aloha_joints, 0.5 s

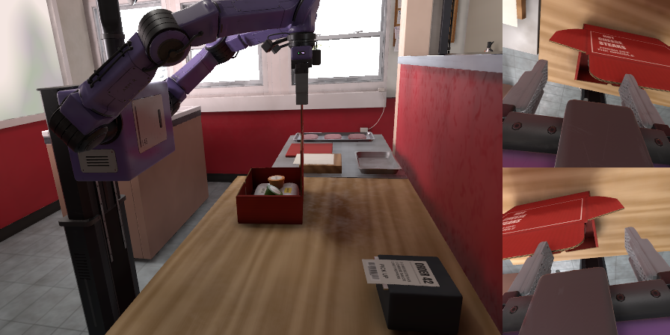R joints 131 3 53 50 1 -118 75, 580 -60 1173, 0 0 -100, 1 -100 0, 94. L joints 134 23 54 64 -8 -118 70, 578 193 1173, 0 0 -100, 1 -100 0, 94. Torso joints 732. Base. Camera 603 -975 1264, -17 94 -29, 99 16 -6
[2.346, 0.402, 0.935, 1.112, -0.139, -2.061, 1.221, 1.00, 2.290, 0.050, 0.925, 0.867, 0.023, -2.058, 1.304, 1.00, 0.732, 0.000, 0.000, 0.000]

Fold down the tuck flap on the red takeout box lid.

[2.426, 0.507, 0.915, 1.356, -0.193, -1.965, 1.264, 1.00, 2.374, 0.160, 0.940, 1.153, -0.055, -1.915, 1.337, 1.00, 0.732, 0.000, 0.000, 0.000]
